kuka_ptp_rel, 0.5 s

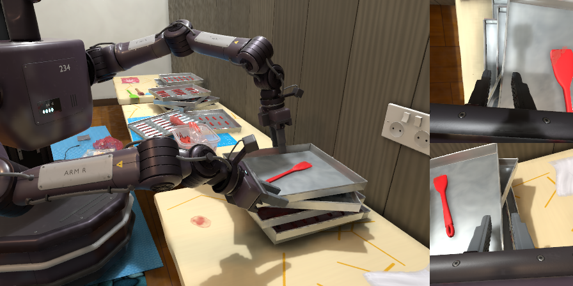R joints 61 16 -43 60 -45 -16 58, 756 5 123, 61 61 -50, 64 -75 -13, 28. L joints 111 21 -127 49 -68 27 -18, 694 271 124, 22 1 -98, 64 -76 13, 28. Torso joints 145. Camera 868 -559 481, -39 84 -38, 91 42 0

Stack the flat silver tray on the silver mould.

R: PTP_REL {A1 0.78, A2 3.20, A3 3.02, A4 6.82, A5 -5.66, A6 -2.71, A7 4.86}
L: PTP_REL {A1 4.95, A2 0.79, A3 0.43, A4 1.62, A5 -4.46, A6 1.59, A7 -1.51}
